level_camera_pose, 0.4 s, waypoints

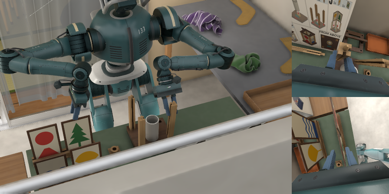R -293 1152 1200, -24 96 -13, -36 3 93, 32. L 109 1168 1228, 20 79 -58, -93 -3 -36, 23. Base. Camera 1378, 0 66 75, 100 0 0
R427788550476596487464503593032 L527792557520579442407497464023 B500500500

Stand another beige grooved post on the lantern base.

L527793557521576439405500467000
